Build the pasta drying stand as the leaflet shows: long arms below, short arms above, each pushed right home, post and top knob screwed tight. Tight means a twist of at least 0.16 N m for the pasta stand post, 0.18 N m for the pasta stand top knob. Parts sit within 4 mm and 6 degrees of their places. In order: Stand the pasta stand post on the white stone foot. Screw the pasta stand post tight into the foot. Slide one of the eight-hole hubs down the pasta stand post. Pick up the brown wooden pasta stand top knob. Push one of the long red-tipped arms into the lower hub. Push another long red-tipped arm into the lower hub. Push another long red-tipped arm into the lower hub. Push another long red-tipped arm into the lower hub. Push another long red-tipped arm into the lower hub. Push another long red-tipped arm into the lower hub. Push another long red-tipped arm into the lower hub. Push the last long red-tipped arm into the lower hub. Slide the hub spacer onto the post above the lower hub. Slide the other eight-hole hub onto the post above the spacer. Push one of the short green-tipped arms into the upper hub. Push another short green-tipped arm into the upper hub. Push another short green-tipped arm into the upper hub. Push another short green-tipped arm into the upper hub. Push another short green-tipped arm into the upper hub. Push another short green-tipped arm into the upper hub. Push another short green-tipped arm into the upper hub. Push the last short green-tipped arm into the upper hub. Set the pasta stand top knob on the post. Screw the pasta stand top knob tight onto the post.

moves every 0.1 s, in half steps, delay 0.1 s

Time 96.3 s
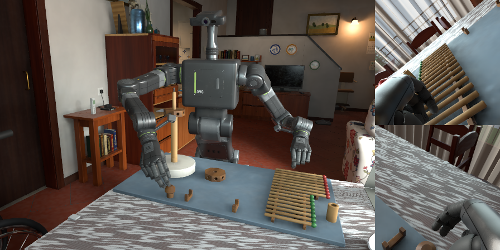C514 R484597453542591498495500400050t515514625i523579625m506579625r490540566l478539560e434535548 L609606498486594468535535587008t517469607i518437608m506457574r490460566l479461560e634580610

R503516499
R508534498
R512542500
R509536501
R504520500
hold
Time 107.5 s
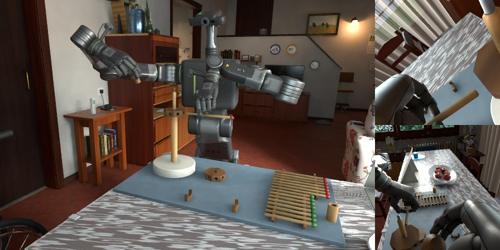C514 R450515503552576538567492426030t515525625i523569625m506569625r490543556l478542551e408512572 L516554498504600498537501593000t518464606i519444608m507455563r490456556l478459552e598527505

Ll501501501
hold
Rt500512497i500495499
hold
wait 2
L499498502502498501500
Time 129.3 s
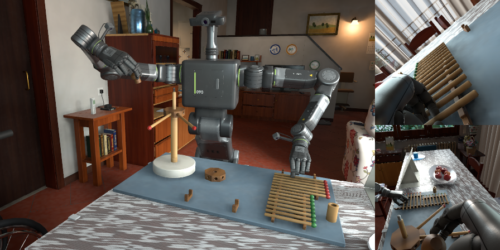C514 R450514503552576538567492426030t515525624i523569625m506569625r490543556l478542551e408512572 L605612486486593467536536586000t518465606i519442607m506457574r490460566l478461560e663523562

hold
Lt501495498i501505498m500500497r500500497l501499497
Lm500500497r500500497l501500497
Lm500500497r500500497
L499488502t500494498m500500497r500500497l500500498
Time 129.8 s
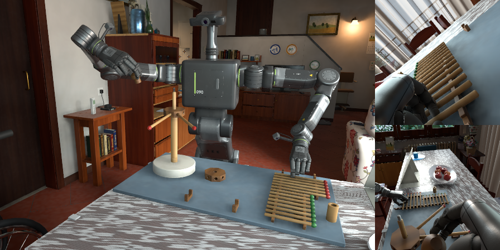C514 R451514503552576538567492426030t515525624i523569625m506569625r490543556l478542551e408512572 L605612486486593467536535586000t518464606i519444607m506457569r490460561l479461555e663523562

L497468501m500500497r500500497l500500498
L488444500
L472424499i501506498m500500497r500499498l500499498
L444416502499502502500
L413418502497504501500
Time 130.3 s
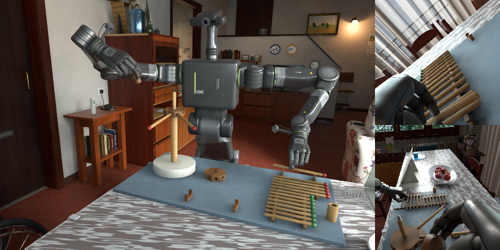C514 R451514503552576538567492426030t515525624i523569625m506569625r490543556l478542551e408512572 L600599486486593467536536586000t517463606i519444608m506457565r490459558l479459552e664520567

L391428504497506501500i500505497m500499498r499499499l500499499
L379436504500506500500
L377440507
L373442509503504499500t501494497m500499500r500499499
L375444510504502498500e447518390
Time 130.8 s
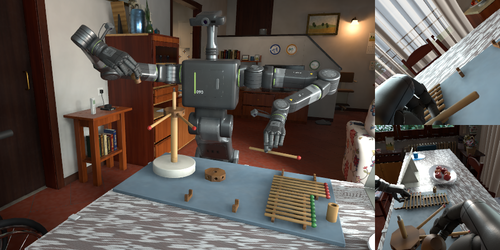C514 R450514503552576538567492426030t515525624i523569625m506569625r490543556l478542551e408512572 L571583487485593468539536585000t517463606i519444608m506455563r490458557l478459551e659524552

L375442513507502497500e427510380
L377438514508500495500e411498375
L379436518512498493500e392490375
L382430522515496491500e378474379
L388424524519494488500e366456394
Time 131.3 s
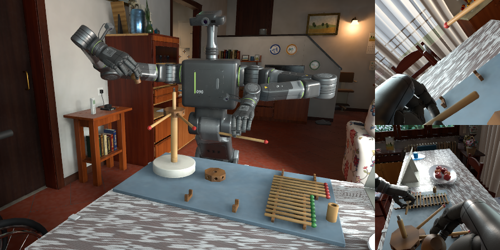C514 R450515503552576538567492426030t515525624i523569625m506569625r490543556l478542551e408512572 L542569491489596476540527588000t517463606i519444608m506455563r490458556l478458551e637523522

L391418526525492487500e358440410
L397416527530490486500e357432430
L408434529529490488500e370442451
L431470527521492490500
L457500520513496494500
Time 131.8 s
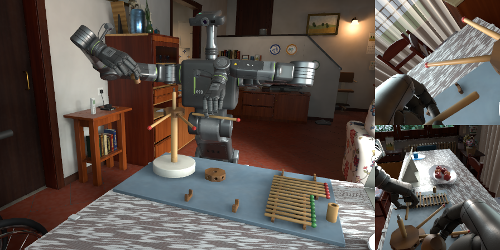C514 R450515503552576538567492426030t515525624i523569625m506569625r490543556l478542551e408512572 L519554498500600496535503594000t517463606i519444608m506455563r490458556l478458551e605510507

hold
hold
L504498500500500500500
hold
hold
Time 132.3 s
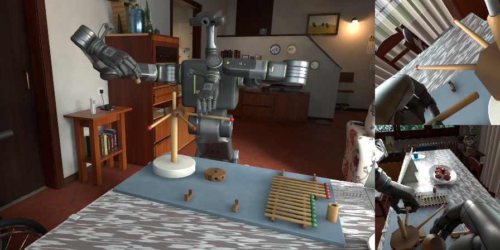C514 R450514503552576538567492426030t515525624i523569625m506569625r490543556l478542551e408512572 L516554499502600499535500594000t517463606i519444608m506455563r490458556l478458551e602510506

hold
hold
hold
L506498502
hold
hold
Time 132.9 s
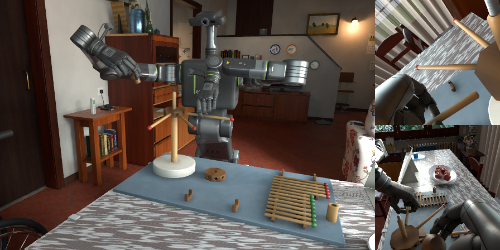C514 R450515503552576538567492426030t515525624i523569625m506569625r490543556l478542551e408512572 L517554499502600499535500594000t517463606i519444608m506455563r490458556l478458551e602510506

hold
Lt502495497r500499499l501501501
hold
hold
Ll501501501
hold
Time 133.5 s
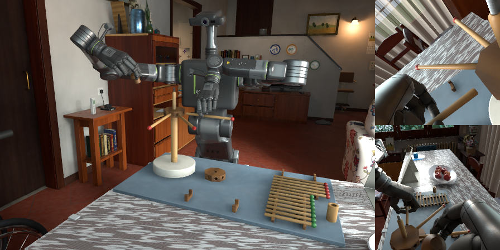C514 R450515503552576538567492426030t515525624i523569625m506569625r490543556l478542551e408512572 L517554499502600499535500594000t519464606i519444608m506455563r490457556l479460552e602510506

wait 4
L497498501498506499500
L492498502498510499500
L484496506
L479496510500504500500
L474496512
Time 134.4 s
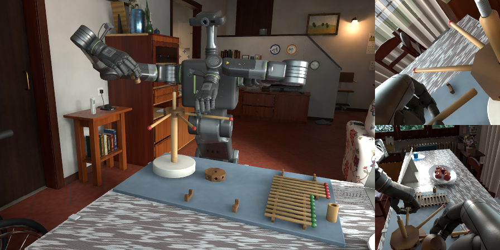C514 R450515503552576538567492426030t515525624i523569625m506569625r490543556l478542551e408512572 L514554500502600499539500592000t519464606i519444608m506455563r490457556l479460552e600510505

L471498512
L473498513
L475498513500502500500
L483498501500512500500
L490498486500524500500
